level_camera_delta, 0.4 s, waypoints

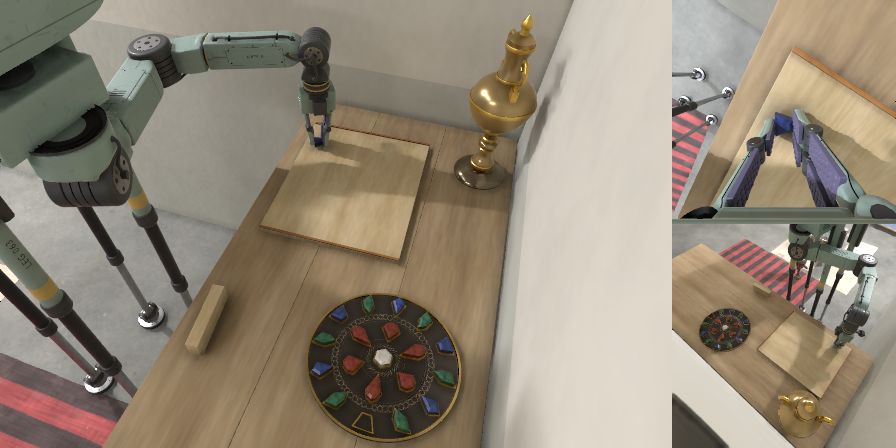R -44 759 948, 0 100 0, 98 0 21, 21. Base. Camera 794, 0 76 65, 100 0 0

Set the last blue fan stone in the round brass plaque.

R500475496500499500479
